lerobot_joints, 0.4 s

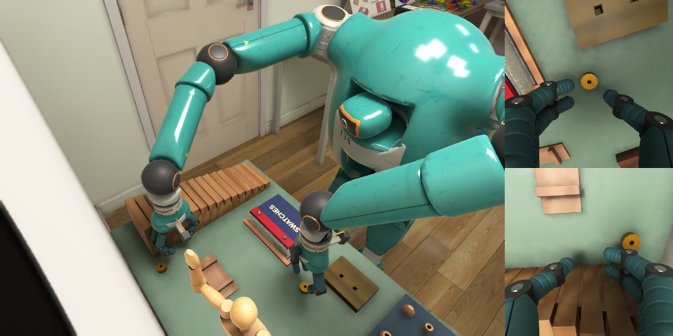R joints 98 34 -103 54 -74 68 -143, 604 -160 813, 0 -6 -100, 100 1 0, 34, tips 0 -26 145, 12 25 146, -12 25 147. L joints 118 42 -125 106 -78 42 146, 427 110 818, 0 0 -100, 34 94 0, 34, tips 0 26 145, 12 -25 147, -12 -25 146. Torso joints 463. Base. Camera 728 307 1472, -45 -58 -68, -78 62 -1
{"right_j1.pos": 98.4, "right_j2.pos": 34.2, "right_j3.pos": -102.5, "right_j4.pos": 54.3, "right_j5.pos": -74.4, "right_j6.pos": 67.8, "right_j7.pos": -142.6, "right_grip.pos": 27, "right_thumb_x.pos": 0.0, "right_thumb_y.pos": -26.2, "right_thumb_z.pos": 145.5, "right_index_x.pos": 11.5, "right_index_y.pos": 24.8, "right_index_z.pos": 146.4, "right_middle_x.pos": -11.5, "right_middle_y.pos": 25.1, "right_middle_z.pos": 146.6, "left_j1.pos": 117.7, "left_j2.pos": 41.5, "left_j3.pos": -125.4, "left_j4.pos": 105.7, "left_j5.pos": -78.3, "left_j6.pos": 42.4, "left_j7.pos": 145.8, "left_grip.pos": 27, "left_thumb_x.pos": 0.0, "left_thumb_y.pos": 26.1, "left_thumb_z.pos": 145.4, "left_index_x.pos": 11.5, "left_index_y.pos": -25.0, "left_index_z.pos": 146.5, "left_middle_x.pos": -11.5, "left_middle_y.pos": -25.2, "left_middle_z.pos": 146.3, "t1.pos": 463.0, "forward.pos": 0.0, "left.pos": 0.0, "turn_left.pos": 0.0}

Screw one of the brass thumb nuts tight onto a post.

{"right_j1.pos": 98.5, "right_j2.pos": 34.4, "right_j3.pos": -102.0, "right_j4.pos": 54.6, "right_j5.pos": -74.1, "right_j6.pos": 67.4, "right_j7.pos": -142.6, "right_grip.pos": 27, "right_thumb_x.pos": 0.0, "right_thumb_y.pos": -26.5, "right_thumb_z.pos": 145.1, "right_index_x.pos": 11.5, "right_index_y.pos": 24.4, "right_index_z.pos": 146.4, "right_middle_x.pos": -11.5, "right_middle_y.pos": 24.9, "right_middle_z.pos": 146.7, "left_j1.pos": 115.7, "left_j2.pos": 40.2, "left_j3.pos": -126.3, "left_j4.pos": 104.7, "left_j5.pos": -80.4, "left_j6.pos": 40.7, "left_j7.pos": 147.1, "left_grip.pos": 27, "left_thumb_x.pos": 0.0, "left_thumb_y.pos": 26.5, "left_thumb_z.pos": 145.4, "left_index_x.pos": 11.5, "left_index_y.pos": -25.2, "left_index_z.pos": 146.5, "left_middle_x.pos": -11.5, "left_middle_y.pos": -25.5, "left_middle_z.pos": 146.3, "t1.pos": 463.0, "forward.pos": 0.0, "left.pos": 0.0, "turn_left.pos": 0.0}
